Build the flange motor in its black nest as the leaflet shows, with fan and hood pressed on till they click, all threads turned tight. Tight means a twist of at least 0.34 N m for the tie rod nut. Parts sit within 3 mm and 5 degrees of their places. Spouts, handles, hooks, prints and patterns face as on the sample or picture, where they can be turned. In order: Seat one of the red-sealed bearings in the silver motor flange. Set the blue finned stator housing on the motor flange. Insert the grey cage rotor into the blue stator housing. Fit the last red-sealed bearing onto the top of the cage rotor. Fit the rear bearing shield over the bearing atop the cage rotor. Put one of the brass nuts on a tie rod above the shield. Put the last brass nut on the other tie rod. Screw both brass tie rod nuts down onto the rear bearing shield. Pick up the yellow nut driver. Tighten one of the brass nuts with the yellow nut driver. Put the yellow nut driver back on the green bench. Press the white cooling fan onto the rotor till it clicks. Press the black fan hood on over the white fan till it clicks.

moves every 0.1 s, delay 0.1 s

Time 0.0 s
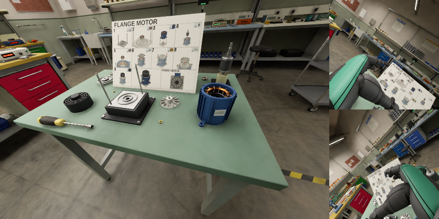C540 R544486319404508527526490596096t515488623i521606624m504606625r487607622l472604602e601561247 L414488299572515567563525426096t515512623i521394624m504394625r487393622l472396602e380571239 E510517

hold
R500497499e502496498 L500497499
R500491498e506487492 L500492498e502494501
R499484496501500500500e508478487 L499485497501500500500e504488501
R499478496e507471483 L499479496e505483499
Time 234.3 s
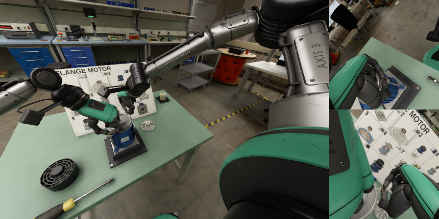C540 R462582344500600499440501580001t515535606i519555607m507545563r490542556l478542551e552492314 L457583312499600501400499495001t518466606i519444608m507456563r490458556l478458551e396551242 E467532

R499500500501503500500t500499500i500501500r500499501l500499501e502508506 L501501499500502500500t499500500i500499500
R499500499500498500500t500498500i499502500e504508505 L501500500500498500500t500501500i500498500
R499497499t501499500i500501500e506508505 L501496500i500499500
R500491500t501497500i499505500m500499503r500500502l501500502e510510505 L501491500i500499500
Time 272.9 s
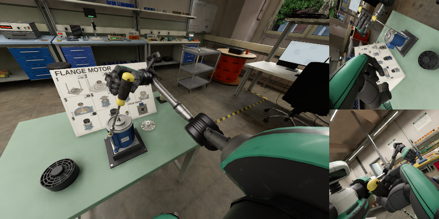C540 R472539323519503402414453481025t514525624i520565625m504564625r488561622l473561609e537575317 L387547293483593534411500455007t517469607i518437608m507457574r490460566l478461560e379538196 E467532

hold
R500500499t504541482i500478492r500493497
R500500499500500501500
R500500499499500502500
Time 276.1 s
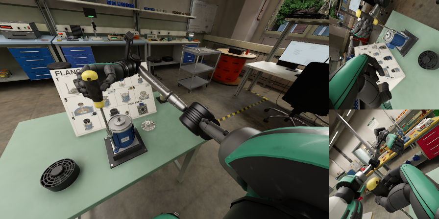C540 R455536315516511402402491483025t516525624i522565626m504564625r488561621l473561609e536567321 L387547293483593534411500455007t517469607i518437608m507457574r490460566l478461560e379538196 E467532

R505500500500518499500
R504501501500517500500
R503501500500514500500t502540483r500495498
R502501500500512500500
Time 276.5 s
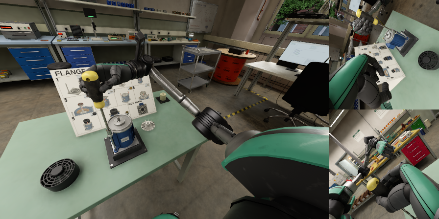C540 R456536315492512401401492507025t515525624i522565626m504565625r488562621l473561609e548572320 L387547293483593534411500455007t517469607i518437608m507457574r490460566l478461560e378538196 E467532

R502501500500512500500
R502501500500513499500
R502501500500512499500i498477491m500488495e524501496
R502501500500509500500t503540482i498476490r501494498
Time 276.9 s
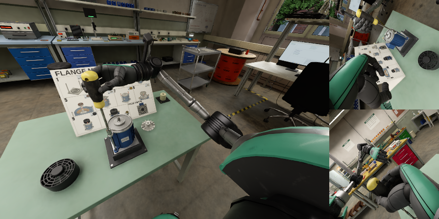C540 R456536315476512404403492524025t515526624i522566626m504566625r487562621l473561609e557573318 L387547293483593534411500455007t517469607i518437608m507457574r490460566l478461560e379538196 E467532

R501501500500507500500
R500501500500505500500
R500501500500504500500
R501501500500505500500t503541482i498475490m500486494 L500500500
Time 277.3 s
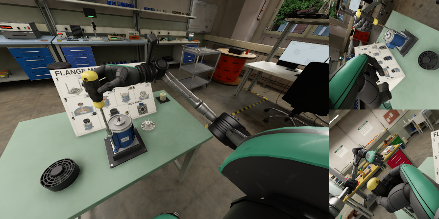C540 R456536315468512406405492531025t515526624i522566626m504566625r488562622l473561609e560573317 L387547293483593534411500455007t517469607i518437608m507457574r490460566l478461560e379538196 E467532

R501501500500505500500
R501501501500505500500
R500501500500505500500
R500501501500505500500
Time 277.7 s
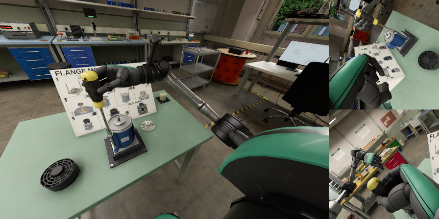C540 R456536315463512408407492537025t514526624i522566626m504566626r488563622l473561609e564573316 L387547293483593534411500455007t517469607i518437608m507457574r490460566l478461560e378538196 E467532

R501501501499505499500
R501501500499506499500
R501501500500506500500
R500501500500506500500t505539483i498474489r501492497
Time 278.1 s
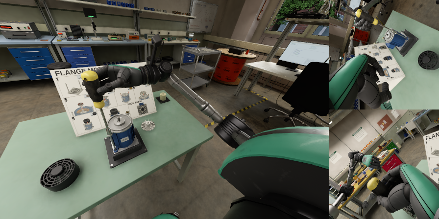C540 R456536315457512410410492542025t514527624i522567626m503567626r487564622l473561609e567573315 L387547293483593534411500455007t517469607i518437608m507457574r490460566l478461560e379538196 E467532

R500502501500506500500
R500500500500499500500
Ri500472489m501483492
hold
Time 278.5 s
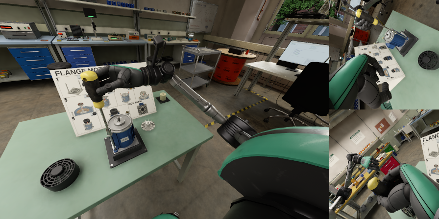C540 R456536314458512410409492542025t513527623i520567626m503567626r487564622l473561609e566573315 L387547293483593534411500455007t517469607i518437608m507457574r490460566l478461560e378538196 E467532

hold
hold
R500499500500499500500
R499499501500496500500
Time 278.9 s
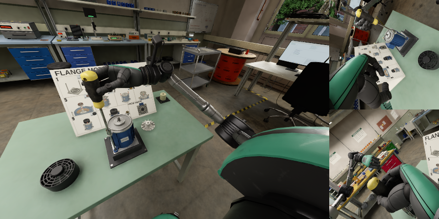C540 R456536314458512410409492541025t514527624i523567626m504567626r488564622l473561609e565573315 L387547293483593534411500455007t517469607i518437608m507457574r490460566l478461560e378538196 E467532

R498499501500494500500
R498499500500492500500
R498499500500490501500
R499499500500490501500
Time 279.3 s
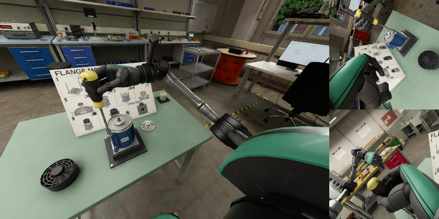C540 R456536314467512406406492532025t515527624i523566626m504566626r488563622l473561609e561573317 L387547293483593534411500455007t517469607i518437608m507457574r490460566l478461560e379538195 E467532

R499496500500492500500
R499493500500494500500t505541482i498475490m501486494r500495498
R501489501
R503486503500500501500
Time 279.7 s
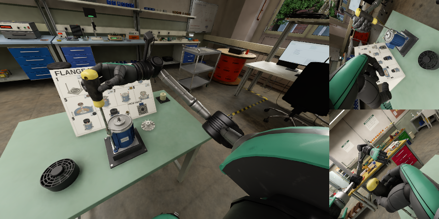C540 R456534315480512403402492519025t515525624i524565626m504565625r488562621l473561609e553572319 L387547293483593534411500455007t517469607i518437608m507457574r490460566l478461560e379538196 E467532

R511480510501504505500
R519477518501507509500t505540482i495477490m500487494r501496499
R527477526501510511500
R532481531501511513500t505539484i496477491e522502495
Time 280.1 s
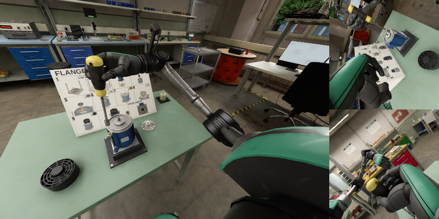C540 R461526320472511405405483526025t515525624i522565626m504565625r488561621l473561609e558571319 L387547293483593534411500455007t517469607i518437608m507457574r490460566l478461560e379538196 E467532

R535493534502512514500t505540483e524507490
R535505535502512514500t504542482e521513486
R530514529501510513500i499475490e516516484
R523519521501508510500
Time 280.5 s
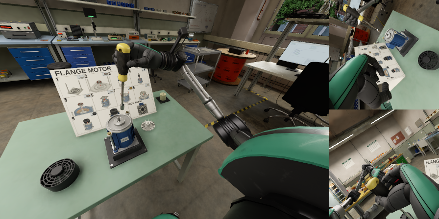C540 R475524335454507412416464541025t517525624i521565626m504564624r488560620l473561609e566576313 L387547293483593534411500455007t517469607i518437608m507457574r490460566l478461560e379538196 E467532

R515520512501505507500
R509518504501502505500t502541482
R506516500501500504500
R504514499501499504500
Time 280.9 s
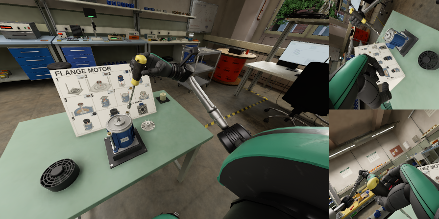C540 R481532339448503415423456546024t517525624i521565626m504564624r488560620l473561609e568580309 L387547293483593534411500455007t517469607i518437608m507457574r490460566l478461560e379538196 E467532

R502509499
hold
hold
hold
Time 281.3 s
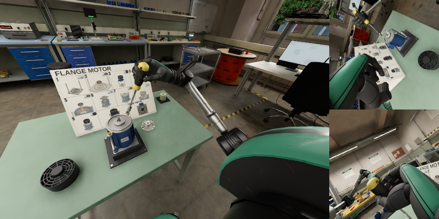C540 R482536339448502414424453545025t517525624i521565626m504564624r488560620l473561609e568582307 L387547293483593534411500455007t517469607i518437608m507457574r490460566l478461560e379538196 E467532

hold
R501502499501500501500
R501505499501500502500
R500506500501500503500
R500505500502500503500
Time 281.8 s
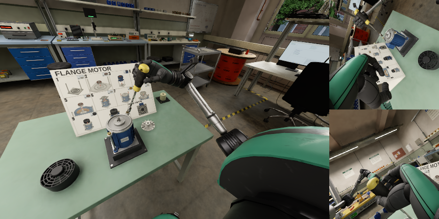C540 R482537339448502414425451544025t517525624i521565626m504564624r488560620l473561609e567584307 L387547293483593534411500455007t517469607i518437608m507457574r490460566l478461560e379538196 E467532

hold
hold
Rt501541482i499476490r500498500
hold
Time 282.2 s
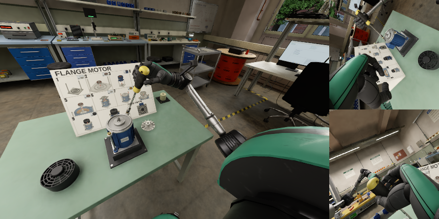C540 R482538339448503414425449543025t516525624i521565626m504564624r488560621l473561609e567584306 L387547293483593534411500455007t517469607i518437608m507457574r490460566l478461560e379538196 E467532

hold
R501501500
R501502501499500501500
hold
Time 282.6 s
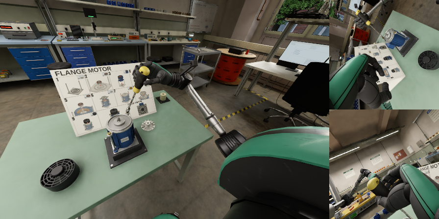C540 R482539339448502414426449544025t516525624i520565626m504564624r488561621l473561609e567585306 L387547293483593534411500455007t517469607i518437608m507457574r490460566l478461560e379538196 E467532

R500501500
hold
hold
R499500500501500501500
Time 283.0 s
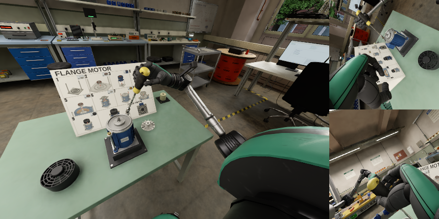C540 R482539339448501414426449544025t516525624i520565626m504564624r488561621l473561609e566585306 L387547293483593534411500455007t517469607i518437608m507457574r490460566l478461560e379538196 E467532

R499501500501500502500
R499501500500500502500
R500501500500500502500t500542482i499475490r500497499
R500501500501500503500
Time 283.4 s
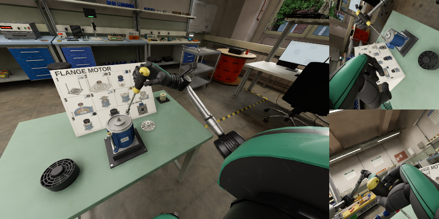C540 R482539339448501414427447544025t516525624i520565626m504564624r488560621l473561609e566585306 L387547293483593534411500455007t517469607i518437608m507457574r490460566l478461560e378538196 E467532

R499501500
R498499500501500501500
R497499500502501499500
R495498501502499497500
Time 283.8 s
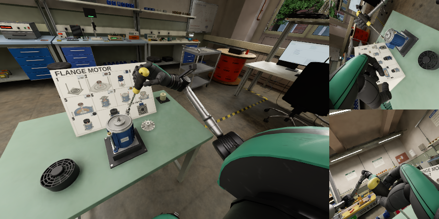C540 R482539339448501415428445543024t516525624i517566625m503564624r487560621l473561609e565586306 L387547293483593534411500455007t517469607i518437608m507457574r490460566l478461560e379538196 E467532

R494497502500497495500
R491497503498496495500
R489497503496497494500
R488497504496500493500t499542481i503474490r501498500
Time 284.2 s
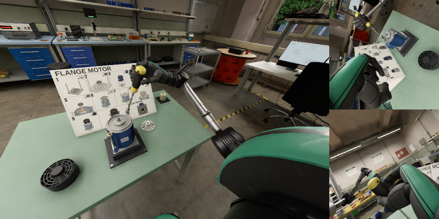C540 R478538340452503412422452540024t516525624i517565625m503564624r487560621l473561609e562582310 L387547293483593534411500455007t517469607i518437608m507457574r490460566l478461560e379538196 E467532

R488497504496503492500
R487497503496505492500
R487496503497507491500
R486496503498506491500t498541482i499475490m501488495
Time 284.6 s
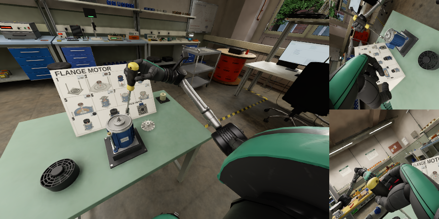C540 R473537342448505415419465548025t516525625i522566626m504564624r488560621l473561609e564579312 L387547293483593534411500455007t517469607i518437608m507457574r490460566l478461560e378538196 E467532

R486497504498503492500
R485498505498497491500t497540482i498476490m501489495
R485498505499493491500
R487499504498496492500e490485512
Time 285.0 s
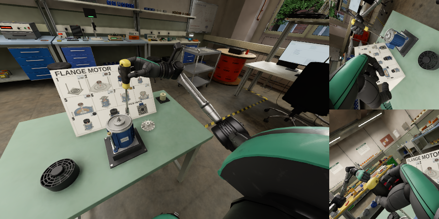C540 R468536344450509414415477547025t516525625i522565626m504564624r488560621l473561609e563575315 L387547293483593534411500455007t517469607i518437608m507457574r490460566l478461560e378538196 E467532

R491500502498501494500
hold
R500499499501502500500t498541481i499475490
R500499500
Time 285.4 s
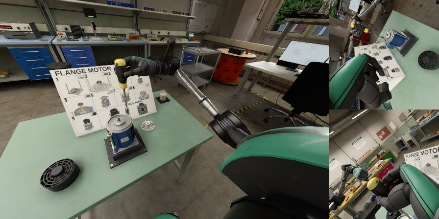C540 R465536344451511414413484547025t516525624i521565626m504564624r488560621l473561609e561571318 L387547293483593534411500455007t517469607i518437608m507457574r490460566l478461560e378538196 E467532

hold
R499499500500500501500
hold
hold
R499499499
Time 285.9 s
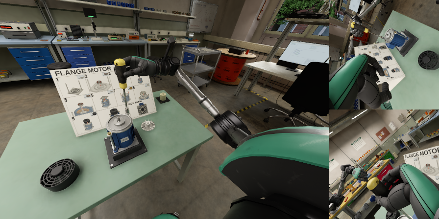C540 R464536345450511414414484548025t516525624i521565626m504564624r488560621l473561609e561571318 L387547293483593534411500455007t517469607i518437608m507457574r490460566l478461560e379538196 E467532

hold
hold
hold
R501499499500507499500
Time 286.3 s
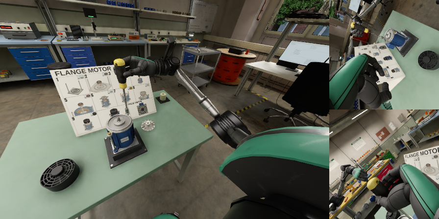C540 R464536344450511414414484548025t516525624i521565626m504564624r488560621l473561609e561571318 L387547293483593534411500455007t517469607i518437608m507457574r490460566l478461560e379538196 E467532

R502500499499514497500
R503500498499517498500
R503500497500518500500
R502500497500516501500
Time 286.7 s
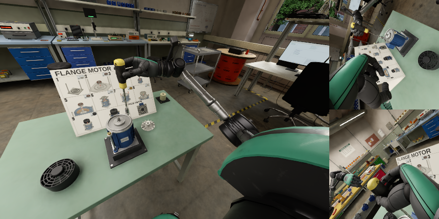C540 R464536344433512427426488566025t515525624i521565626m504565625r488561622l473561609e573571314 L387547293483593534411500455007t517469607i518437608m507457574r490460566l478461560e378538196 E467532

R501500498500514501500
R501501499500513500500
R501501499500512500500
R501501499500512500500
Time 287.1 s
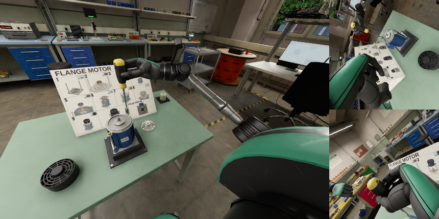C540 R465536344420512441440488579025t515526624i521566626m504565625r488562622l473561609e582569310 L387547293483593534411500455007t517469607i518437608m507457574r490460566l478461560e379538196 E467532

R501501499501513500500
R501501498501513500500
R501501499500513500500t499540482m501486494r500495498e523470496
R501502499500512500500
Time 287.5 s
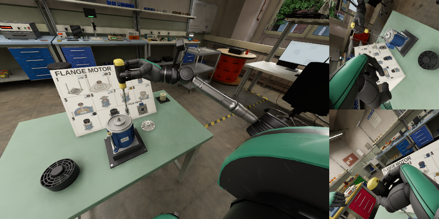C540 R465536344411512455454488588025t515526624i521566626m504566625r488562622l473561609e591560308 L387547293483593534411500455007t517469607i518437608m507457574r490460566l478461560e378538196 E467532

R501502500500512500500
R501502500500511500500
R502502499501509501500
R502501501501509500500t499538483i498472488m500484492
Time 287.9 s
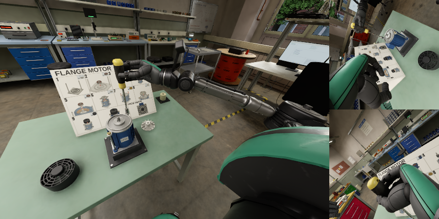C540 R465536342406511467465488593025t515528623i522568627m505568626r487564622l473561609e596550307 L387547293483593534411500455007t517469607i518437608m507457574r490460566l478461560e378538196 E467532

R500500501500500501500e500500500
Rt500536485i499470488m500482492r501492497e499495502
R499501503500500500500
hold
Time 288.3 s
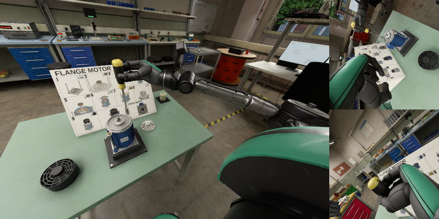C540 R464536341407511465464488592025t514528623i524568627m505568626r487564622l473561609e596549307 L387547293483593534411500455007t517469607i518437608m507457574r490460566l478461560e378538195 E467532

hold
R500500504500499500500e497500502
R500500505501496500500
R500500506501493501500t500537484i495472488r501493498
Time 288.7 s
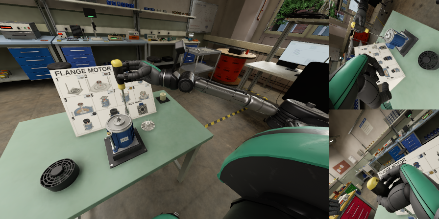C540 R464536341408512463461488592025t514527624i525568627m505567626r487564622l473561609e596548307 L387547293483593534411500455007t517469607i518437608m507457574r490460566l478461560e378538196 E467532

R501499506501491502500
R500499503501490502500
R499499501501490501500t501539484r501495499e485521504
R498497501501492501500
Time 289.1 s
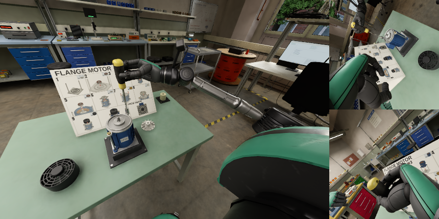C540 R464536343415511448447488584025t514526624i520566626m504565625r488562621l473561609e589560309 L387547293483593534411500455007t517469607i518437608m507457574r490460566l478461560e378538196 E467532

R499494500500494501500t502540482m500486493
R500488500500497500500
R500482499501499499500
R497478494504500496500
